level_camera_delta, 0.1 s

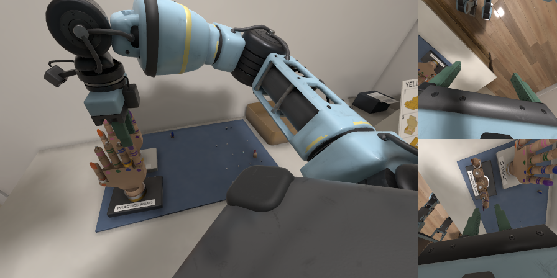R -182 239 297, -2 100 6, -19 -6 98, 32. L -262 120 -103, 0 100 0, -61 0 -79, 110. Base. Head -52 40. Camera 487, 0 64 76, 100 0 0

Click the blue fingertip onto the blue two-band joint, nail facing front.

R521472522500496500500 L500500500 B500500500
